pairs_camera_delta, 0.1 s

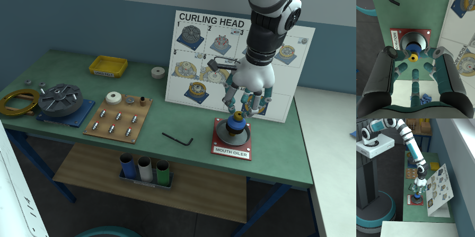R 177 -35 591, -3 66 75, 90 -31 31, 42, tips 0 -29 147, 28 -9 146, 17 23 147, -17 23 146, -27 -9 146. Base. Camera 542, 3 -66 -75

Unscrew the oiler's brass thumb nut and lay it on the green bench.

position x=-1 y=+1 z=+0 rotation rx=-0.1 ry=+1.0 rz=+1.1 grip=+1 thumb thumb_x=+0 thumb_y=+0 thumb_z=+0 index index_x=+0 index_y=+0 index_z=+0 middle middle_x=+0 middle_y=+0 middle_z=+0 ring ring_x=+0 ring_y=+0 ring_z=+0 little little_x=+0 little_y=+0 little_z=+0
